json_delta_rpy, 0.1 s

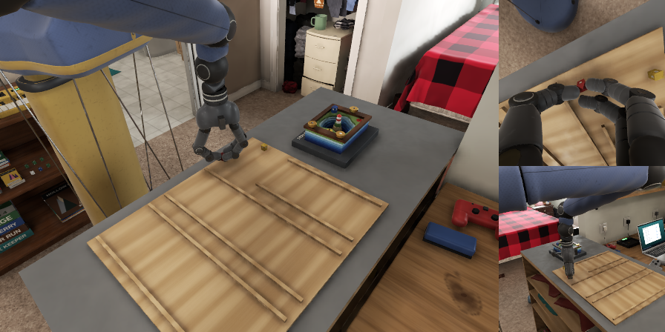R 568 -123 896, 1 1 -100, 73 69 1, 2, tips 0 -15 159, 15 15 161, -15 5 158. Camera 953 -728 1438, -35 69 -63, 91 42 -4

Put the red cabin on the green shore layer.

{"arm": {"position": {"x": 5.5, "y": 5.5, "z": 19.5}, "grip": 0.00}}
